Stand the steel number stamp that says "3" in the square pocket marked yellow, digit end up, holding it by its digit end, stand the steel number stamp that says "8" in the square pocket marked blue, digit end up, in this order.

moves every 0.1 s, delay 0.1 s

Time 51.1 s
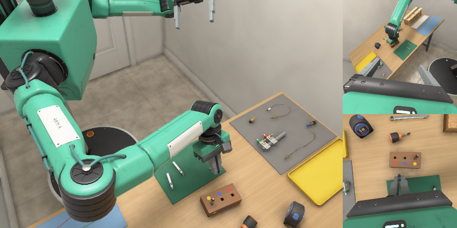C549 R540687348523590464416500446007e462617305 L522614444502565424413539531110e499646544

R504493482484505490500
R503494483484505491500
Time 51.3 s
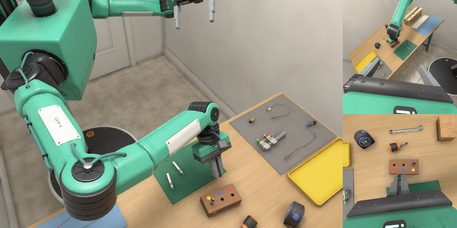C549 R541686344528584453414500449007e463617305 L522613444502565424413539531110e499646544

R503495484484504491500
R503497486484504491500
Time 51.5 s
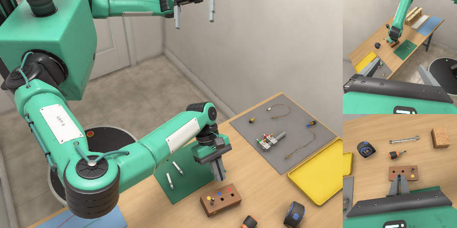C549 R542685340531576443412500452007e464617306 L522613444502565424413539531110e499646544

R502499486484505492500e514502511
R502501488484505492500e516503513
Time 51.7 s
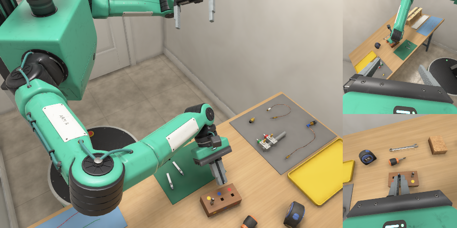C549 R543685337534567433411500455007e466617307 L522613444502565424413539531110e499646544

R502502489484505492500e518504516
R502503491484504493500
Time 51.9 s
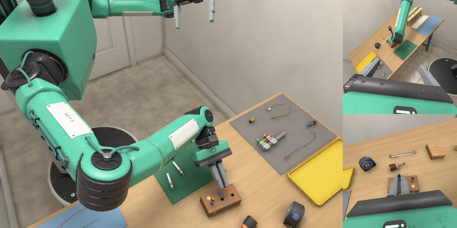C549 R543685334534556425409500458007e469617310 L522613444502565424413539531110e499646544

R502503493486504493500
R500503496490503495500
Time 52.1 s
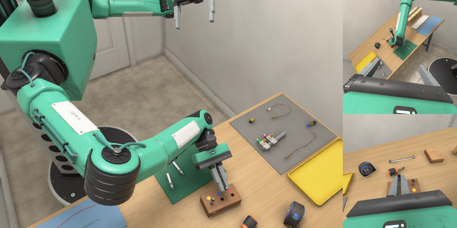C549 R544686332534546418408500461007e472618313 L522614444502565424413539531110e499646544

R499501498494501497500
R499500499497501499500
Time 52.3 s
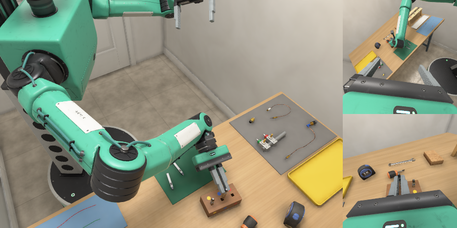C549 R544687331534539414407500463007e474620315 L522613444502565424413539531110e499646544

hold
R499499500499500500500
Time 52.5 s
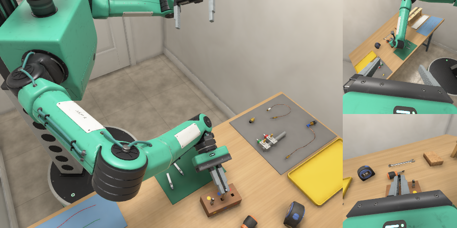C549 R544687331534538414407500464007e475620315 L522613444502565424413539531110e499646544

hold
hold
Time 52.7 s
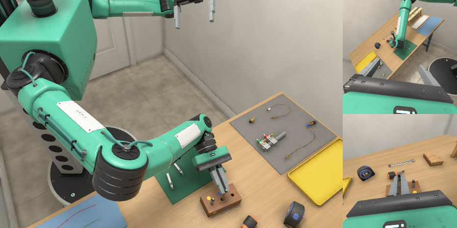C549 R544687331534537413407500463007e475620316 L522613444502565424413539531110e499646544

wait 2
R499499501
R499501502
R498502502
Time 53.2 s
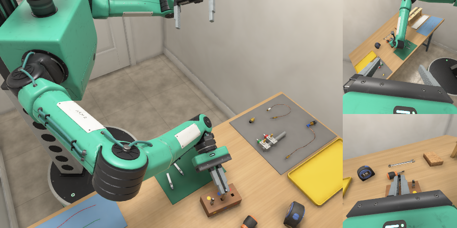C549 R544687331534537414407500463007e475620316 L522613444502565424413539531110e499646544

R498503502
R499503501
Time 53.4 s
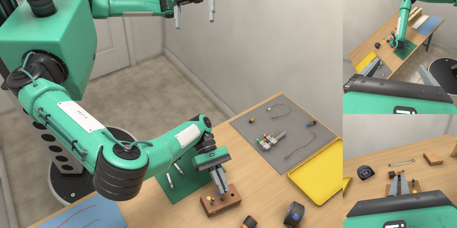C549 R544688331534537414407500463007e476621316 L522613444502565424413539531110e499646544

R499502500
R499502500501500500500
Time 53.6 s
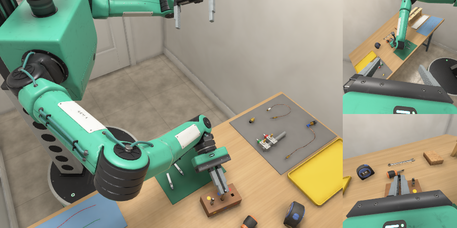C549 R544689332534537413407500463007e476621316 L522613444502565424413539531110e499646544

R499502501
R499502501
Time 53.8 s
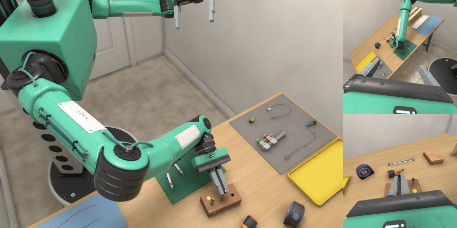C549 R544690331534538414407500463007e476622316 L522613444502565424413539531110e499646544

R499503501
R499504500
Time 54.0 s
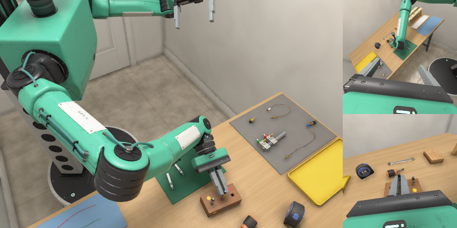C549 R544691331534538414407500463007e476622316 L522613444502565424413539531110e499646544

R499505500
R499504501
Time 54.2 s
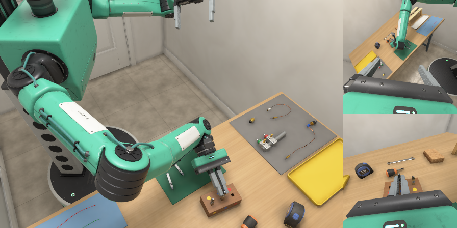C549 R544692331534538414407500464007e476623316 L522613444502565424413539531110e499646544

R499504501
R499504501
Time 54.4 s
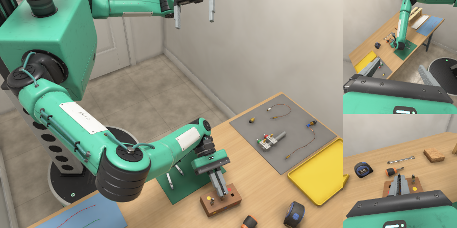C549 R544693331534538414407500463007e476623316 L522613444502565424413539531110e499646544

R499505501
R499504501
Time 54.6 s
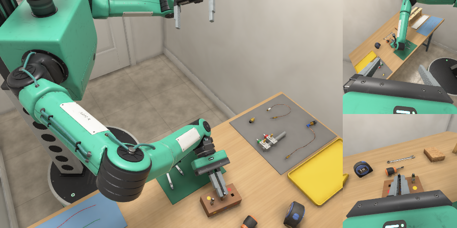C549 R544694332534538414407500463007e477624317 L522613444502565424413539531110e499646544

R499503500
R499501500
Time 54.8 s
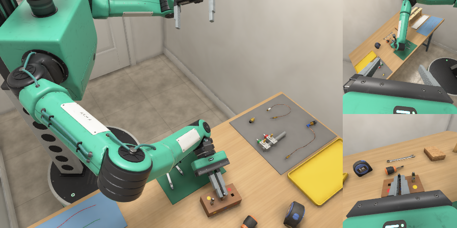C549 R544695332534538414407500463007e477625317 L522613444502565424413539531110e499646544

R499501500
R499501501
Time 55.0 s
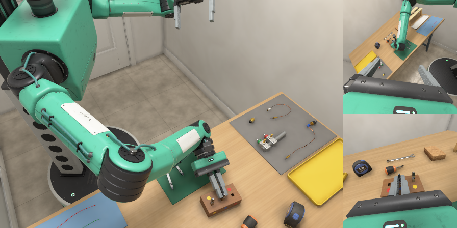C549 R544696331534538414407500463007e477625317 L522613444502565424413539531110e499646544

hold
hold
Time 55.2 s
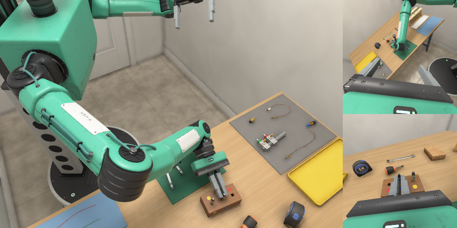C549 R544696331534537414407500464007e477625317 L522613444502565424413539531110e499646544

R499500500500500500515
R499499501
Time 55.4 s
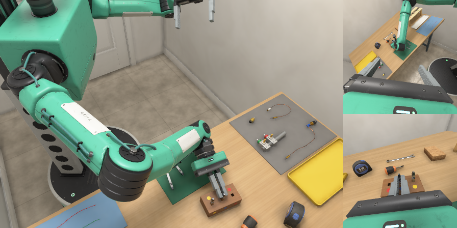C549 R544696331534537414407500464007e477625317 L522613444502565424413539531110e499646544

R498498503501500501500
R496496506502500501503
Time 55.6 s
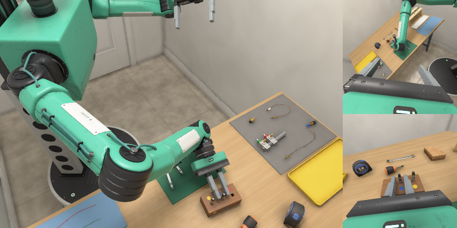C549 R544696332534537414407500464022e477625317 L522614444502565424413539531110e499646544

R494491512505500501500
R491485520507500503510e499490499
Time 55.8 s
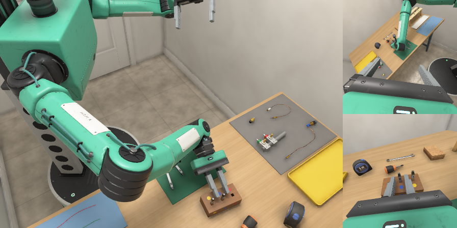C549 R543695333533539414407500464025e477625317 L522613444502565424413539531110e499646544

R489477526510500504500e499485500
R488470530513500505516
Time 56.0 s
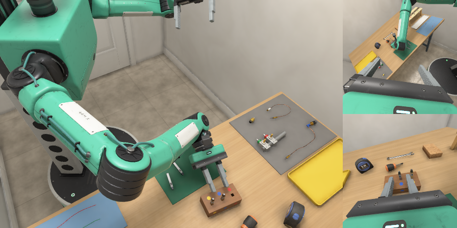C549 R541692338533545417407500463035e476623317 L522613444502565424413539531110e499646544

R487465529514500506500
R488461528514501506514
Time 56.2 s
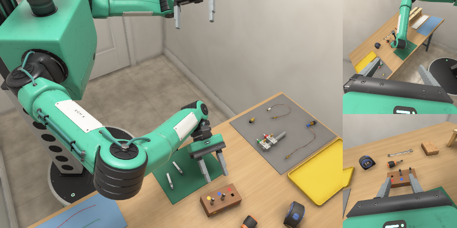C549 R539685344531555422407500463051e475620316 L522614444502565424413539531110e499646544

R489463525513501505500e496479500
R491466521511500505505e497473503
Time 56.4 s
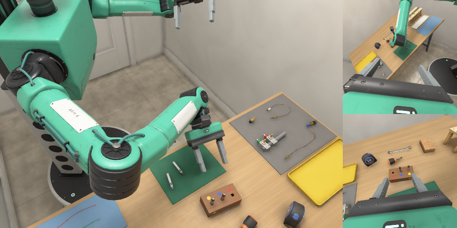C549 R537677350528563428407500464065e474616315 L522613444502565424413539531110e499646544

R493475515508500504500e497478502
R496484509505501502500
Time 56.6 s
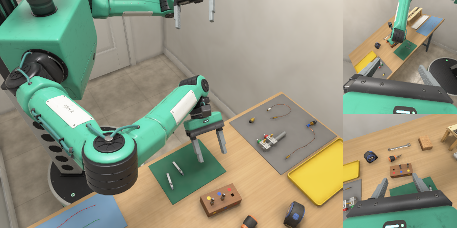C549 R535671354527569433407500463070e473610315 L522613444502565424413539531110e499646544

R498493504
R499497501
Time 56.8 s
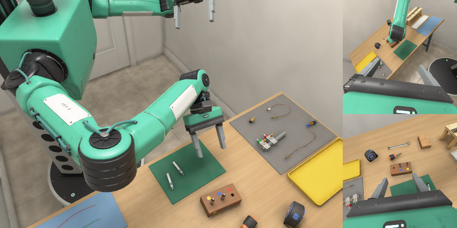C549 R534668355525572435407500464070e472608315 L522613444502565424413539531110e499646544

R499499501500500500500
hold
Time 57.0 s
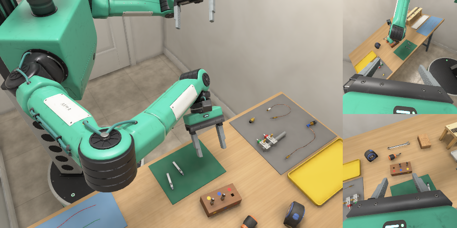C549 R534668355525572435407500464070e472607315 L522614444502565424413539531110e499646544

hold
hold
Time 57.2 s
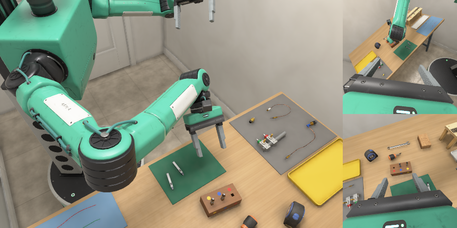C549 R534668356525572435407500464070e472607315 L522613444502565424413539531110e499646544

hold
hold
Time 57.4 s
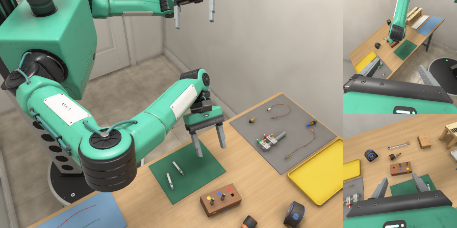C549 R534668356525572435407500464070e472607315 L522613444502565424413539531110e499646544

hold
hold
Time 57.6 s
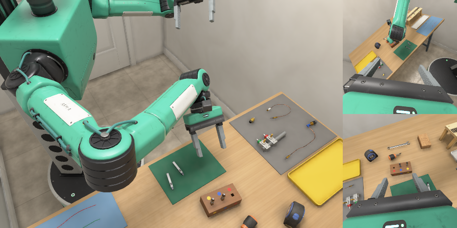C549 R534668356525572435407500464070e472607315 L522613444502565424413539531110e499646544

done
